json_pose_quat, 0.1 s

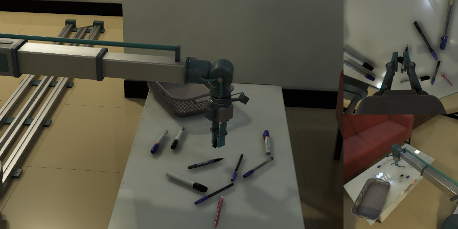R 978 -66 64, 1 1 -100, 66 -75 0, 12. Base. Camera 966 -1604 971, -8 88 -47, 100 9 1
{"arm": {"position": [0.978, -0.066, 0.064], "rotation": [0.005, -0.936, -0.352, -0.007], "gripper": 0.012}, "base": [0.000, 0.000, 0.000]}

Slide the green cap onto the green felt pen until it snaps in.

{"arm": {"position": [1.010, -0.060, 0.053], "rotation": [-0.029, -0.948, -0.303, 0.095], "gripper": 0.000}}
